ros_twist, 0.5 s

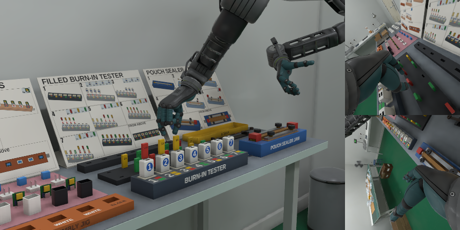R -13 -20 257, -84 54 2, 38 62 -68, 96, tips 15 -12 123, 21 106 124, 4 106 125, -13 107 122. L 329 364 112, 6 3 -100, -49 -87 -6, 15, tips 15 -26 124, 15 -68 126, 7 -44 74, -10 -41 66. Base. Camera -150 1523 391, 37 -91 -18, -93 -37 0

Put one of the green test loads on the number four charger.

right_twist: {linear: {x: 0.000, y: 0.000, z: 0.000}, angular: {x: 0.00, y: 0.00, z: 0.00}}
right_gripper: {position: 0.096}
right_thumb: {thumb_x: 0.000, thumb_y: 0.000, thumb_z: 0.000}
right_index: {index_x: 0.000, index_y: 0.000, index_z: 0.000}
right_middle: {middle_x: 0.000, middle_y: 0.000, middle_z: 0.000}
right_ring: {ring_x: 0.000, ring_y: 0.000, ring_z: 0.000}
left_twist: {linear: {x: 0.059, y: -0.096, z: -0.057}, angular: {x: -0.07, y: 0.10, z: 0.26}}
left_gripper: {position: 0.015}
left_thumb: {thumb_x: 0.000, thumb_y: 0.000, thumb_z: 0.000}
left_index: {index_x: 0.000, index_y: 0.000, index_z: 0.000}
left_middle: {middle_x: 0.000, middle_y: 0.000, middle_z: 0.000}
left_ring: {ring_x: 0.000, ring_y: 0.000, ring_z: 0.000}
cmd_vel: {linear: {x: 0.000, y: 0.000}, angular: {z: 0.000}}
